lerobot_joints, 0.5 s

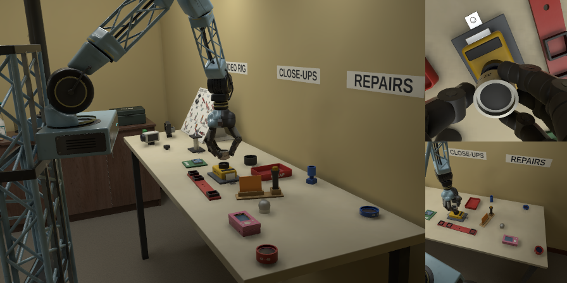R joints -12 44 24 113 -33 31 -104, 575 313 114, 0 0 -100, -96 28 0, 44, tips 0 -35 175, 30 10 177, 0 33 178, -30 14 178. Torso joints 616. Base. Camera 308 -1366 564, 13 96 -23, 99 -15 -6
{"j1.pos": -12.1, "j2.pos": 43.8, "j3.pos": 24.1, "j4.pos": 112.6, "j5.pos": -33.3, "j6.pos": 30.7, "j7.pos": -104.3, "grip.pos": 29, "thumb_x.pos": 0.0, "thumb_y.pos": -34.6, "thumb_z.pos": 175.4, "index_x.pos": 30.3, "index_y.pos": 10.1, "index_z.pos": 177.5, "middle_x.pos": 0.0, "middle_y.pos": 32.5, "middle_z.pos": 177.9, "ring_x.pos": -30.3, "ring_y.pos": 14.3, "ring_z.pos": 178.2, "t1.pos": 615.8, "forward.pos": 0.0, "left.pos": 0.0, "turn_left.pos": 0.0}

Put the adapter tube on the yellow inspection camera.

{"j1.pos": -12.8, "j2.pos": 45.2, "j3.pos": 22.8, "j4.pos": 112.9, "j5.pos": -34.5, "j6.pos": 28.9, "j7.pos": -103.5, "grip.pos": 19, "thumb_x.pos": 0.0, "thumb_y.pos": -20.4, "thumb_z.pos": 171.4, "index_x.pos": 30.3, "index_y.pos": 7.7, "index_z.pos": 176.5, "middle_x.pos": 0.0, "middle_y.pos": 22.4, "middle_z.pos": 175.0, "ring_x.pos": -30.3, "ring_y.pos": 4.2, "ring_z.pos": 174.2, "t1.pos": 615.8, "forward.pos": -0.1, "left.pos": 0.0, "turn_left.pos": 0.0}
